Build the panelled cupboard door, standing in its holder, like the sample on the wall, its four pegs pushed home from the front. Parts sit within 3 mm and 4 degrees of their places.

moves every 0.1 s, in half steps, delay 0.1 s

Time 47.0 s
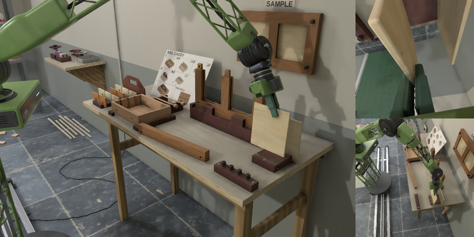C523 R582607489528586458579504561005e477476513

R487408560
R487410566502502499500
R488412568
R488412568502502499500
R488416573502500499500
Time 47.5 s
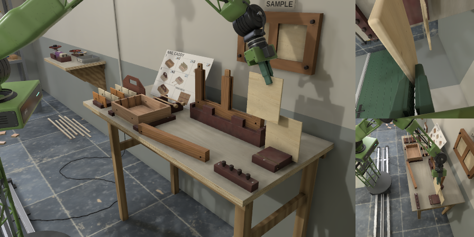C523 R579582505529586459580502560005e467460522

R487418575504500500500
R486422578504498500500
R485426581504498500500
R485430587504498500500
R484436590504498500500
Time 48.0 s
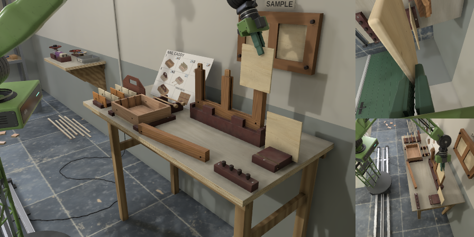C523 R575561526529588462579500561005e457449532

R485452585504498500500
R483470577503498503500
R489490555502498506500
R495504533502498506500
R498508512
